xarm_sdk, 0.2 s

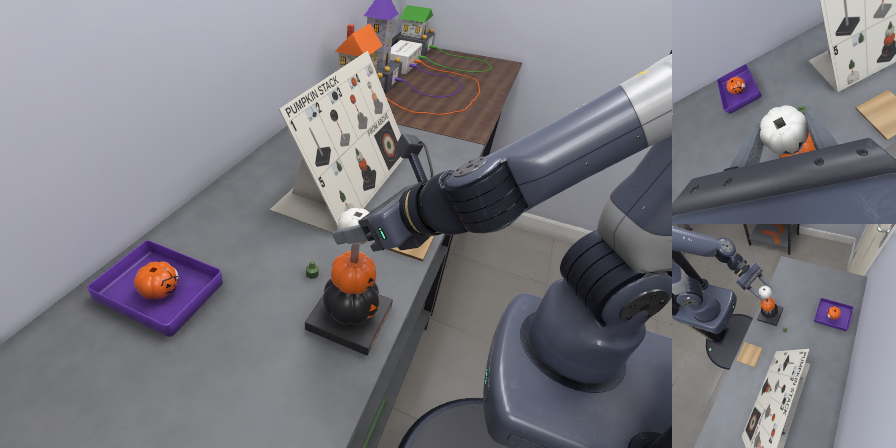R 428 88 214, 74 -22 -63, -29 -96 -1, 56. Base. Camera 259 574 630, 30 -72 -63, -91 -41 3
arm.set_servo_cartesian([428.5, 87.7, 213.8, -179.2, -50.9, -17.4])
arm.set_gripper_position(435)
base.move(0.0, 0.0, 0.0)

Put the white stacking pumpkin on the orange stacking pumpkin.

arm.set_servo_cartesian([428.2, 86.8, 198.2, -179.2, -50.9, -17.4])
arm.set_gripper_position(332)
base.move(0.0, 0.1, 0.0)
